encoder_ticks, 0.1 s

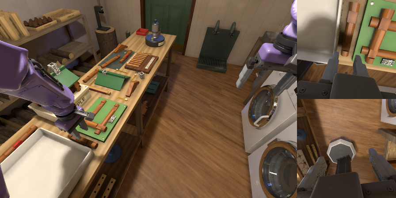R joints 169 20 8 93 8 -95 50, 480 -300 1208, 0 0 -100, -22 -97 0, 94. L joints 155 -7 -17 126 33 -40 53, 399 325 968, -1 0 -100, 96 -27 -1, 33. Torso joints 772. Base. Camera 129 8 1489, 68 7 -73, 10 -100 0
3976,2275,2139,3108,2134,967,2619,94,3814,1974,1856,3478,2423,1594,2649,33,772,0,0,2048

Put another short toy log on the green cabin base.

3975,2274,2139,3107,2134,967,2619,94,3774,1966,1844,3428,2421,1541,2681,34,772,0,0,2048
